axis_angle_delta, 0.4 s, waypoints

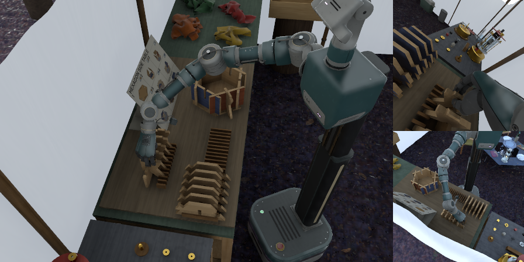R 668 -198 943, 1 1 -100, 50 87 1, 7, tips 16 35 124, 24 57 125, 6 57 125, -10 40 63, -21 39 57. Base. Camera 739 680 2191, -18 -60 -78, -94 34 -4

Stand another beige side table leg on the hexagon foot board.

position: -0.3 0.0 0.0; gripper: 0.0; thumb: 0.2 1.5 -0.5; index: -0.2 -0.9 -0.3; middle: 0.0 -0.7 -0.4; ring: 0.0 0.0 -0.5; little: 0.0 0.1 -0.4
base: 0.0 0.0 0.0
